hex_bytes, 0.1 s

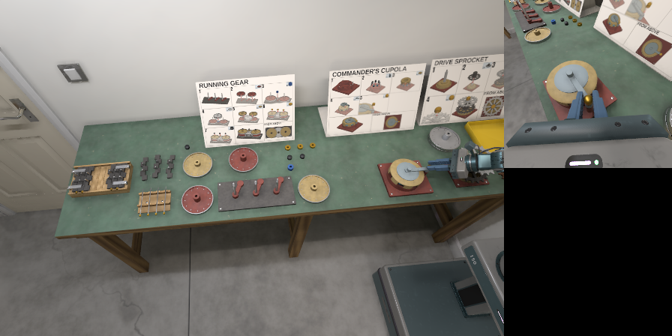R 698 1032 653, -71 63 33, 42 -1 91, 17. Base. Camera 1127, -2 84 53, 100 3 0

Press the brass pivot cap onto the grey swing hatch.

7F27FB803800800800FFF800800800
